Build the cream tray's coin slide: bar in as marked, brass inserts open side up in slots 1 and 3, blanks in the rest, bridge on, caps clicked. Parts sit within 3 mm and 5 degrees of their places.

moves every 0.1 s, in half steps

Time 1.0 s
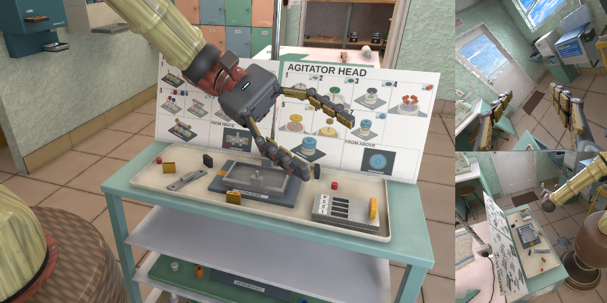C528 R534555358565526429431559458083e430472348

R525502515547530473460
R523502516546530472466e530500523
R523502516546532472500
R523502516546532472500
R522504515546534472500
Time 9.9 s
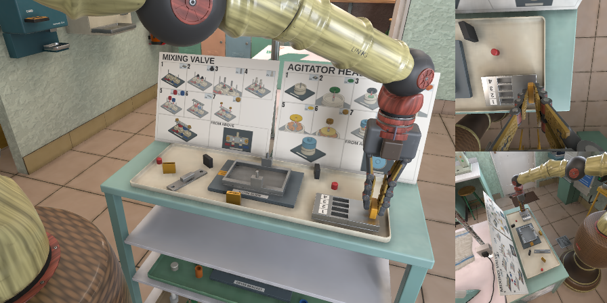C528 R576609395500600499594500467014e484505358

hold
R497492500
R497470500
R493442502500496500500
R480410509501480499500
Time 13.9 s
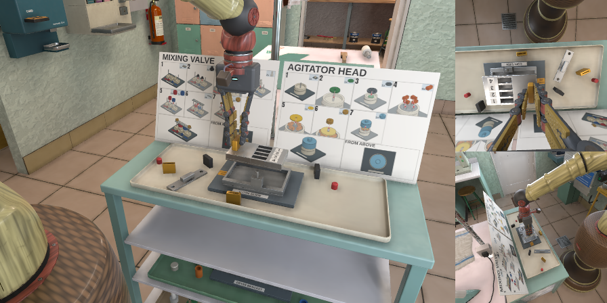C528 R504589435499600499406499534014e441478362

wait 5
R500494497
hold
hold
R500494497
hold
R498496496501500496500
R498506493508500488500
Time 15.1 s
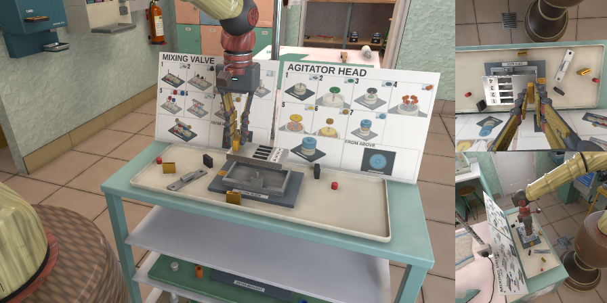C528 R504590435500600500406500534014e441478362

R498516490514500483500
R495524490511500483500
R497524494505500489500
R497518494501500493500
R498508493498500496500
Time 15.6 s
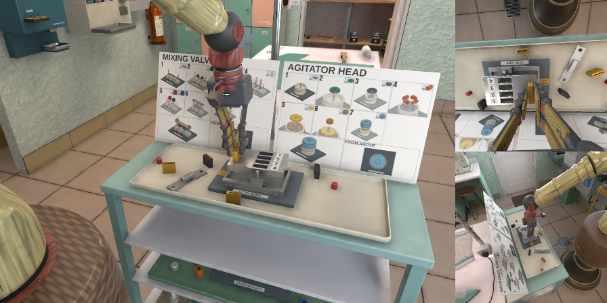C528 R503596434510599507406507535014e436479358

R498504496490502499500
R499510501479502502500
R502518507473502505500
R502520507476500505500
R499512507487500502500
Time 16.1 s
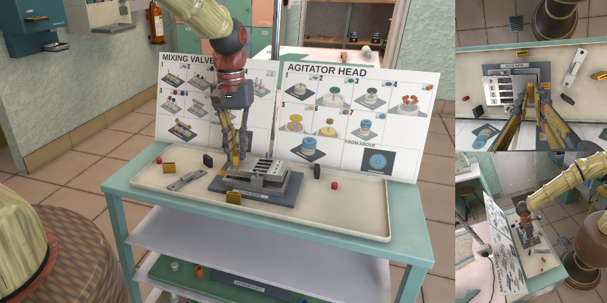C528 R504601435507599491406509534014e442482368

R496498507499500499500
R494498500508498500500
R498504496514498502500
R504510493514500502500
R504510493510500501500
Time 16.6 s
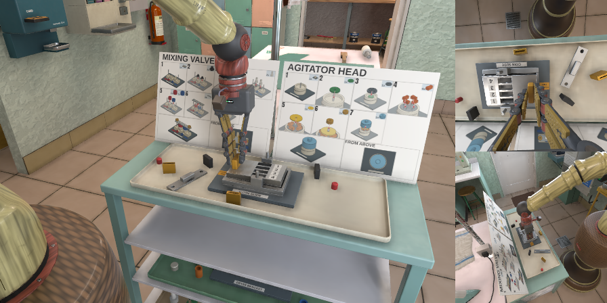C528 R503603435504600497406505534014e443482366

R501504493506500500500
hold
R498498496500500497500
Re516470521
Re516470521
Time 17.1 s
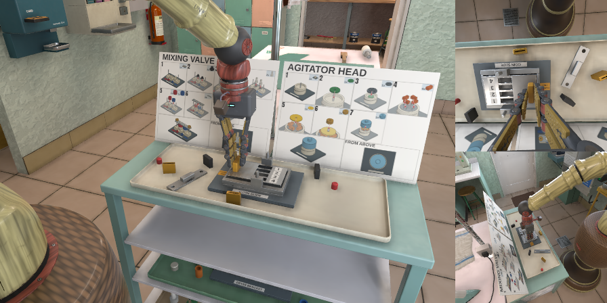C528 R504604435504600500406504534014e443482365

Re515476519
Re513480518
Re513480518
Re513480518
Re513480518
Re513480518
Re513480518
R500496497500500500540
R499496499500500500540
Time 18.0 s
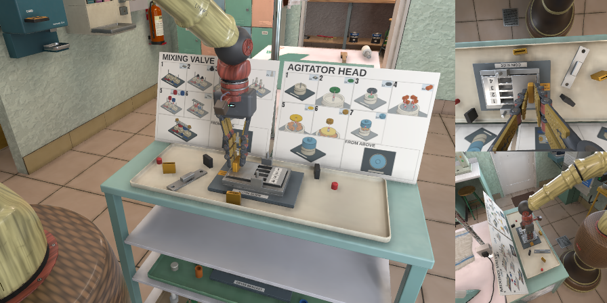C528 R504604434503600500406503534014e443481365

R499496499501500499540
R499496499500500497540
R499494499500500497540
R499494499500500500538
R500490497
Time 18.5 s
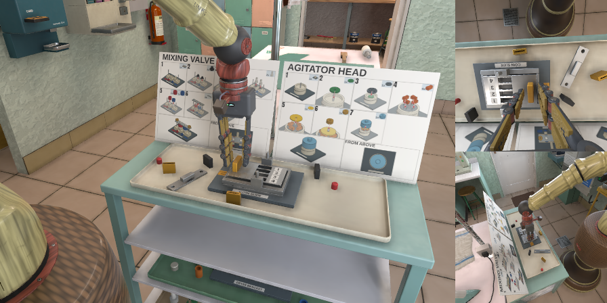C528 R503604435504600500406503534038e443481365

R501474493
R498458482500498500500
R494456451501496501500
R489468418500492503500
R488490401499490504500
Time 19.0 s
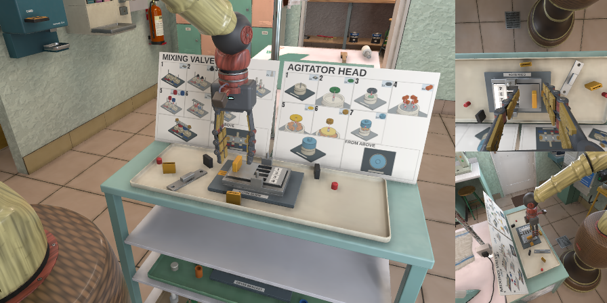C528 R502596423503600501405502531056e439476358

R488510404499490504500
R492532427499494504500
R496542452500496503500
R496542475499498501500
R497532489
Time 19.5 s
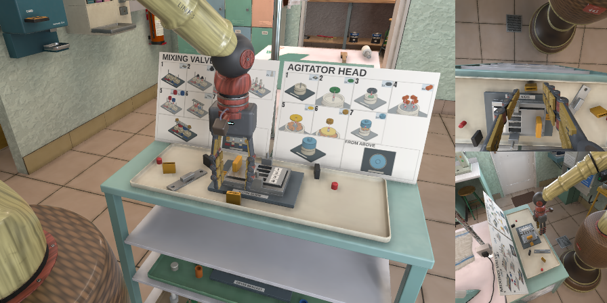C528 R501605410500600501404500526056e437475351

R497516494
hold
hold
R499496499
hold
hold
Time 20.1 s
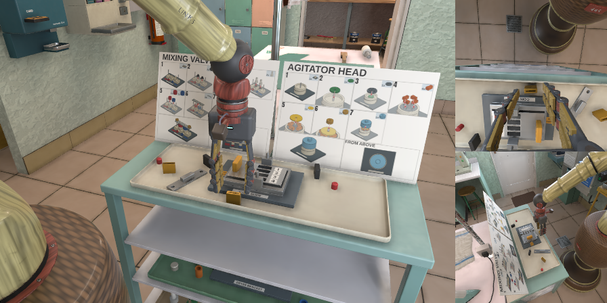C528 R501606409500600500404500526056e437476352

hold
R500506500
R500516500500498500500
R500522500
R500518500
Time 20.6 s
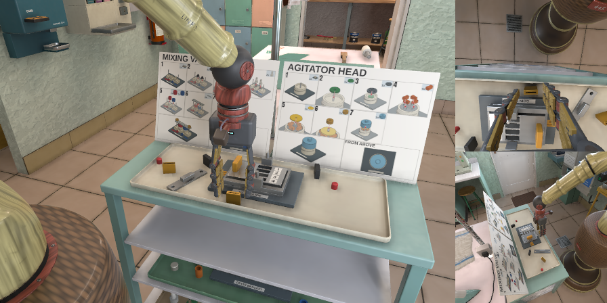C528 R501610410500600500403500526056e438477353

R500510500
hold
Re523476519
hold
hold
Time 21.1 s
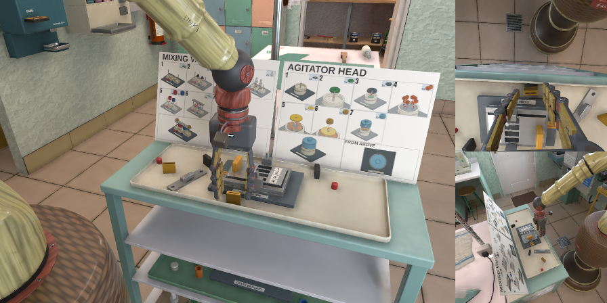C528 R501611410500600500403500526056e440476355

R499498499
R497498497500500500460
R499496499500500500460
R499496499500500500460
Re515490511
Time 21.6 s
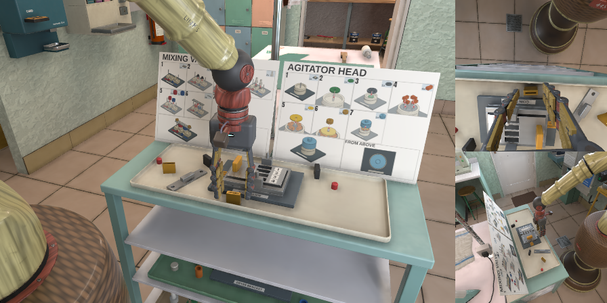C528 R501611410500600500403500526055e440476355

hold
R500498497501500501460
R500498497501500501460
R499496499500500500460
R499496499
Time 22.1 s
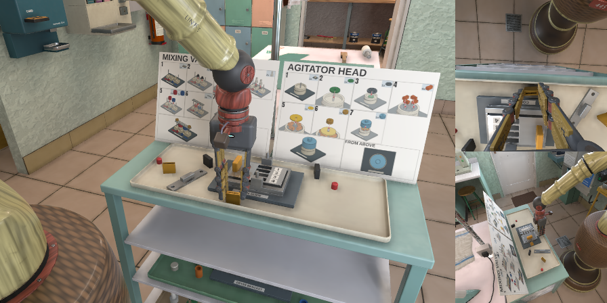C528 R501611410500600500403500526033e441475355

hold
R499492499
R500472500
R501446501
R509418508
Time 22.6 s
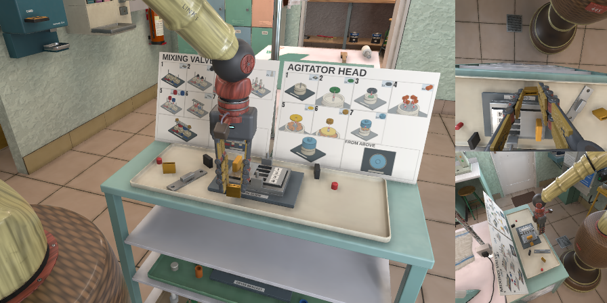C528 R501604410500600500403500525033e439473354

R519404521500502500500
R538412544499506501500
R553436563499508501500
R562470577500508500500
R562496574500506500500
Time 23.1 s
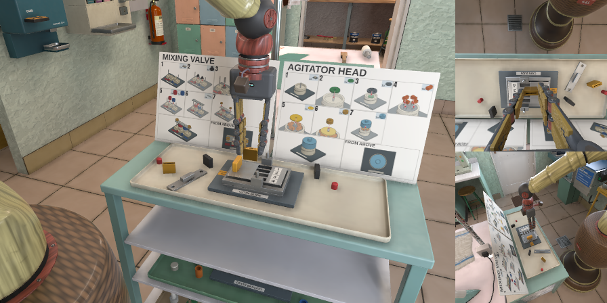C528 R513589425499600499405499530033e445470360

R553516563501506499500
R541526550504506498500
R525534532
R516536518501502499500
R507532507
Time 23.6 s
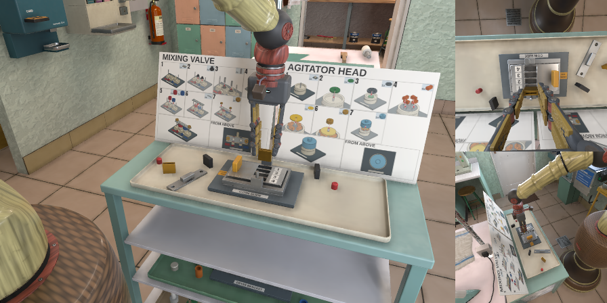C528 R522597435499600500406499534033e455478370

R501522501
R497510500
hold
R499496499
hold
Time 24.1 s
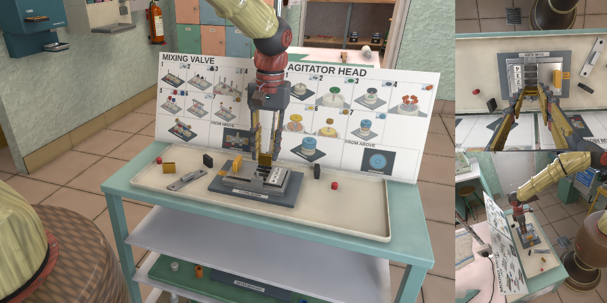C528 R522600435499600500406500534033e456479371

hold
hold
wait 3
R497502500501502499500
R497508500
R497514500
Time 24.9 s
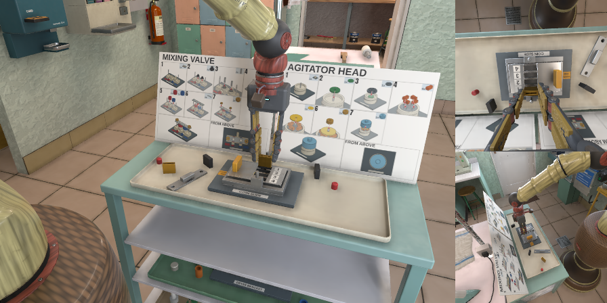C528 R522601435500600500406500535033e456480371

R500514500
R500518500
R499518499
R497512497
hold
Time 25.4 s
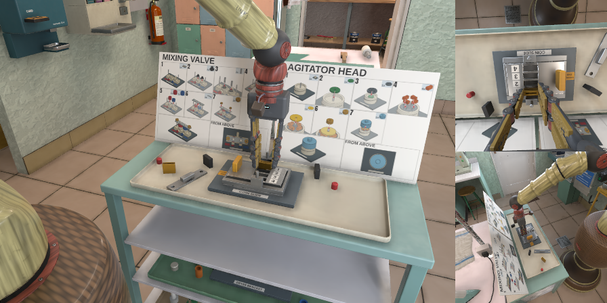C528 R522606436500600500406500535033e457482373

hold
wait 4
R499496499500500500522
hold
hold
R500494497
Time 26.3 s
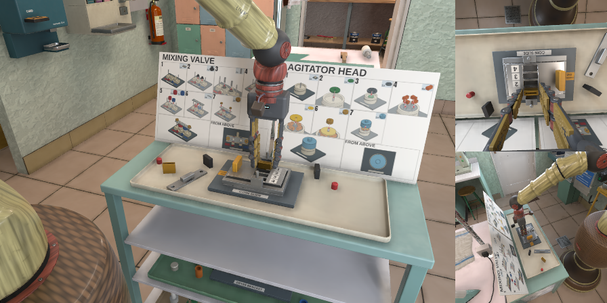C528 R522606436500600500406500535043e457482373

R500492497
R499488499
R496472499
R489454500501498499500
R462446503501494499500
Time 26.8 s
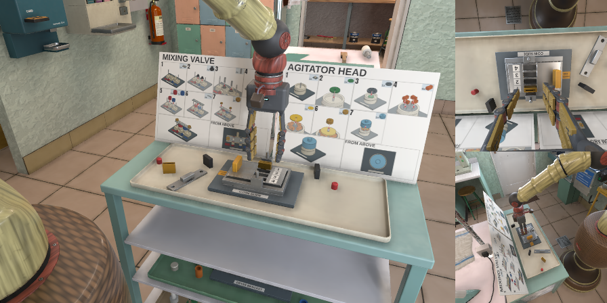C528 R521599436500600501406500534055e456479371

R428454507500488500500
R406474510500484500500
R396490515500480500500
R393498515499480501500
R393496515499480501500
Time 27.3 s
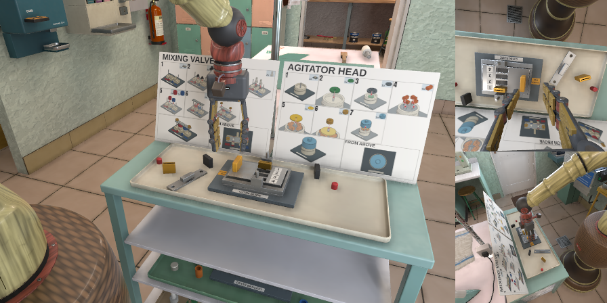C528 R496595439501600501402501519055e443472367

R394496513500480503500
R394498511500480503500
R394498511500482503500
R396498512501482501500
R400504513501482501500
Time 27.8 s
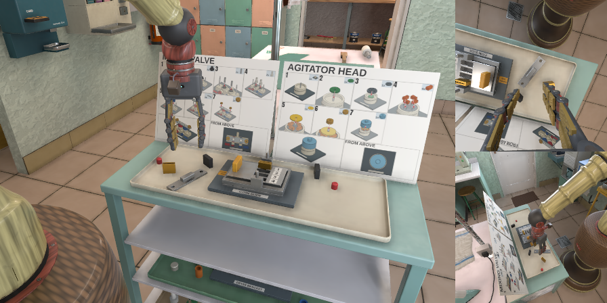C528 R469595443501600501400501502055e431468364

R410512511500482503500
R437532506499488501500
R465546503500494503500
R487546499500498503500
R497532500
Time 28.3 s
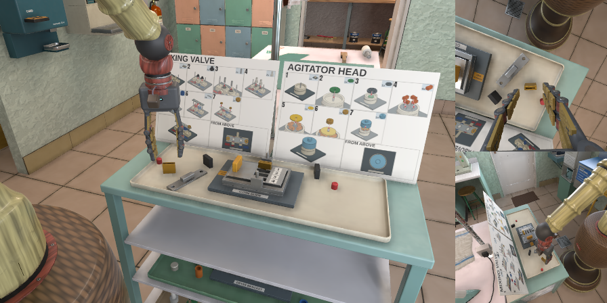C528 R457604444500600500400500495055e428470366

hold
R498504496
hold
hold
hold
hold
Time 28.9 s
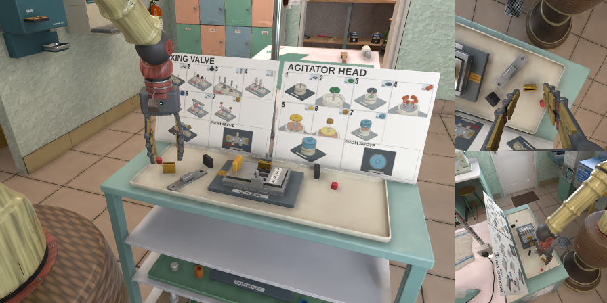C528 R457606444500600500400500495055e428471367

hold
R503506497
R504516496
R504522496500502500500
R504518496
R501510496
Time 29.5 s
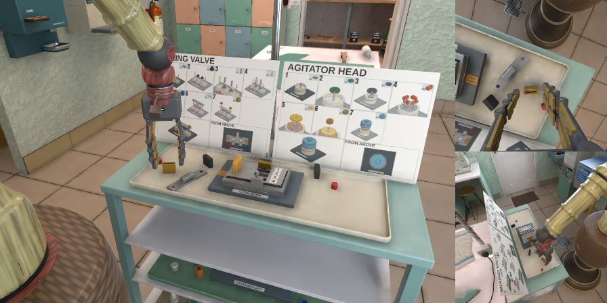C528 R458610444500600500400500495055e429473369

hold
hold
hold
R503496497500500500460
R503496497500500500460
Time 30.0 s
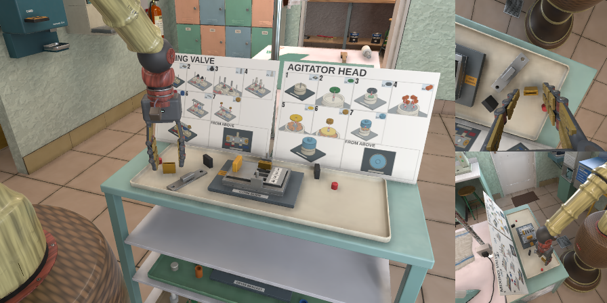C528 R458611444500600500400500495055e429473369

R501496499500500500460
hold
hold
R500498497500500500460
R500498497500500500460e495522487
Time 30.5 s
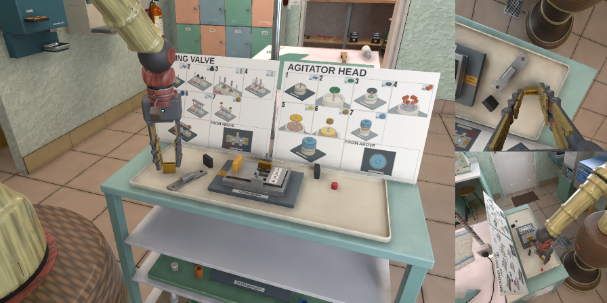C528 R458611444500600500400500495034e429473369

hold
Re497516492
hold
R501492496
R503472497
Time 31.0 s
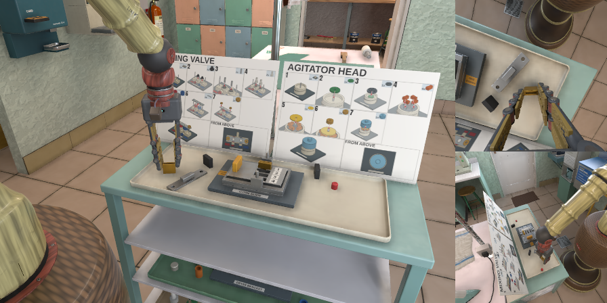C528 R458611444500600500400500495033e429475368

R507444496e497484480
R525420491500504500500e498476470
R548412481500510500500e502476469
R574424476500514500500
R594450470499518501500
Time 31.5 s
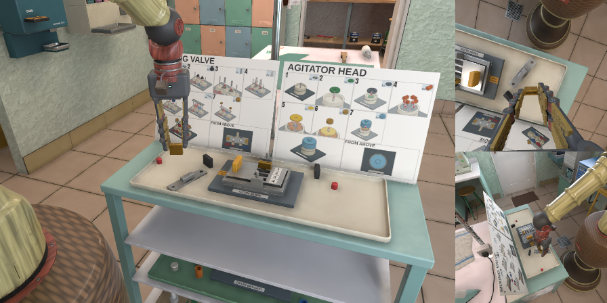C528 R466594441500600501400500501033e428469360

R607474468499520501500
R612488468500522500500
R612496465500522497500
R611498464500520497500
R606500465500520497500
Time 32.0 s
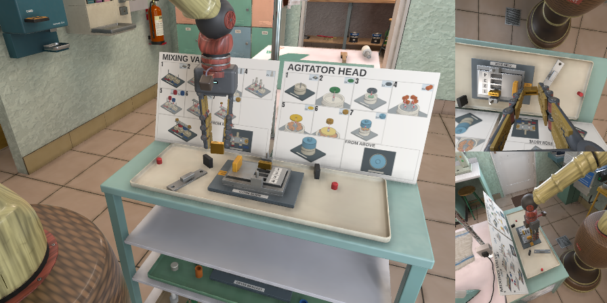C528 R494591434499600501402499519033e438469361

R602506467499520499500
R590512472500516497500
R574520476500514497500
R553524481500510497500
R536528487499508499500
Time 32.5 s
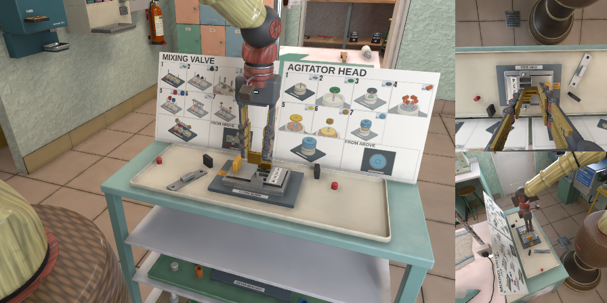C528 R515595427499600501405499533033e450473364

R520528491
R508522497
R501510499501500499500
hold
hold
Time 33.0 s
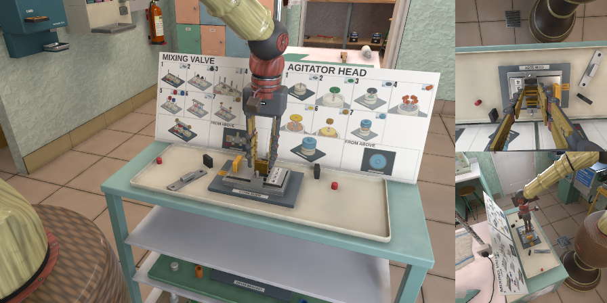C528 R518600426499600501406499534033e452475366

hold
hold
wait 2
R499502501
R499508501499500499500
R499514501
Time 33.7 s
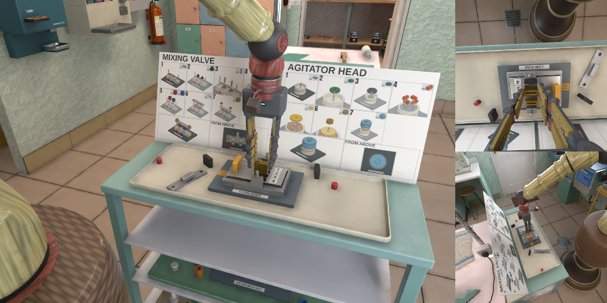C528 R518601427500600500406500534033e453476366

R500516500
R501518499
R500518497
R499510499
R499502499
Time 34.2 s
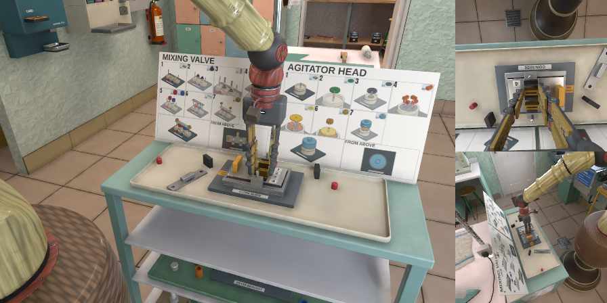C528 R519606427500600500406500534033e454478368

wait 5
R499498499500500500522
hold
R499496499
hold
R497494497
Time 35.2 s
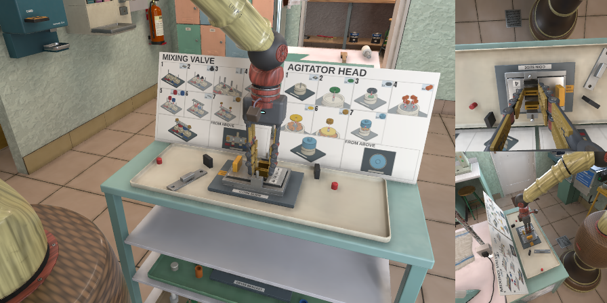C528 R519606427500600500406500534035e455478368

R499490499
R503476500500492500500
R511466502500482500500
R527468506500464500500
R536480509500450500500
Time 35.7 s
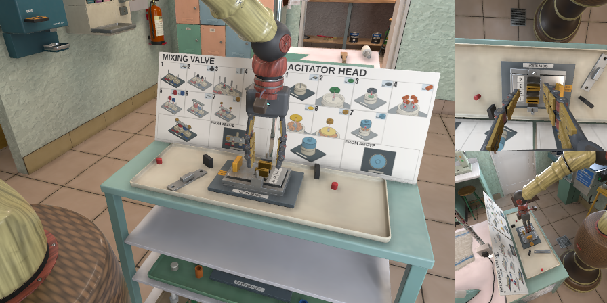C528 R521600428500600500402500522055e455477368

R543488513500442500500
R544492511500440500500
R546492513501438499500
R544494511501438499500
R543494513500438500500
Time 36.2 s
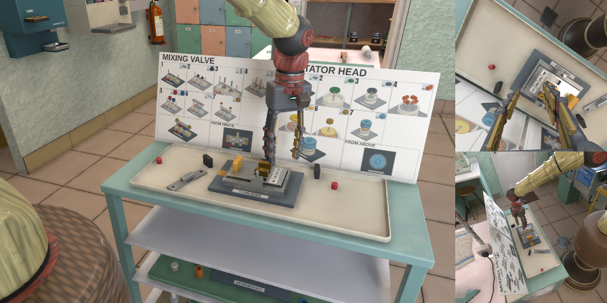C528 R533599432500600500405500469055e462480371

R543496513500440500500
R543498513501440499500
R544500511501438499500
R541500511501438499500
R543500513501440499500
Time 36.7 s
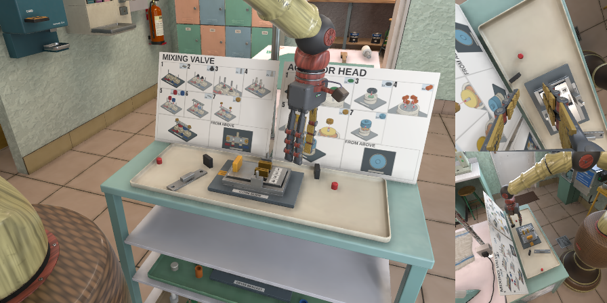C528 R545599435499600500435500424055e471485376

R540504513501440499500
R540508513501442499500
R534514510501450499500
R529518508499458499500
R517522505499472499500
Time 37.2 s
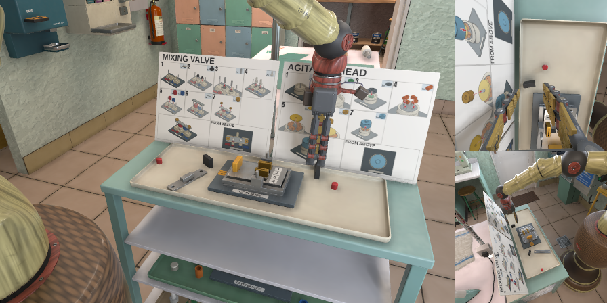C528 R555603438499600500477500403055e478491379

R510520504501482499500
R500512500
R497502497
hold
hold
